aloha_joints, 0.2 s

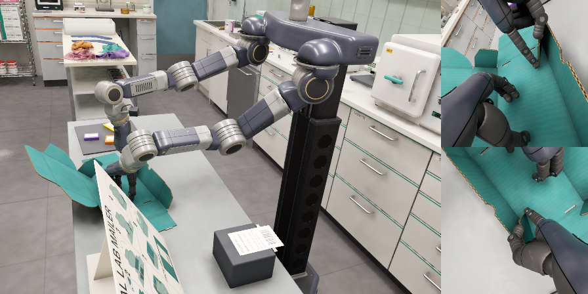R joints -11 76 -51 18 56 -103 -5, 530 -39 930, -73 -30 -61, 49 40 -78, 0, tips 38 83 86, 32 145 95, 5 40 64, -9 37 59, -21 38 54. L joints -18 52 44 55 3 -87 -77, 619 115 878, 1 0 -100, -49 87 -1, 57, tips 14 -11 125, 24 -82 126, 6 -83 126, -10 -40 66, -21 -39 59. Torso joints 609. Base. Camera 692 1060 1519, -33 -83 -46, -94 34 7
[-0.314, 0.913, 0.769, 0.952, 0.047, -1.518, -1.335, 0.59, 0.014, -0.011, 0.125, 0.024, -0.082, 0.126, 0.006, -0.083, 0.126, -0.010, -0.040, 0.066, -0.021, -0.039, 0.059, -0.184, 1.321, -0.887, 0.319, 0.971, -1.795, -0.084, 0.00, 0.038, 0.083, 0.086, 0.032, 0.145, 0.095, 0.005, 0.040, 0.064, -0.009, 0.037, 0.059, -0.021, 0.038, 0.054, 0.609, 0.000, 0.000, 0.000]

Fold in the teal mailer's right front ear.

[-0.305, 0.903, 0.771, 0.920, 0.036, -1.498, -1.342, 0.65, 0.013, -0.007, 0.125, 0.024, -0.084, 0.126, 0.006, -0.084, 0.127, -0.010, -0.040, 0.066, -0.021, -0.039, 0.060, -0.196, 1.331, -0.887, 0.289, 0.972, -1.789, -0.098, 0.00, 0.038, 0.083, 0.087, 0.028, 0.135, 0.107, 0.005, 0.039, 0.064, -0.010, 0.038, 0.059, -0.021, 0.038, 0.055, 0.608, 0.000, 0.000, 0.000]
